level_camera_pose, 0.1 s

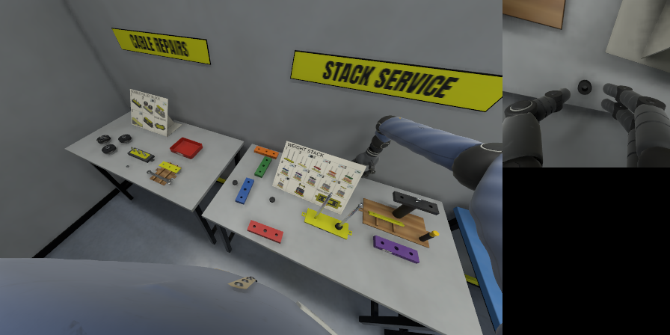R 649 815 654, -1 100 -1, -96 0 27, 56, tips 0 -40 176, 15 39 178, -15 39 178. Base. Camera 892, 0 75 66, 100 1 0
R662704414499600499404500527056t500500500i500500500m500500500 B500500500

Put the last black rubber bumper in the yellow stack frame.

R662706413500600500404500527056
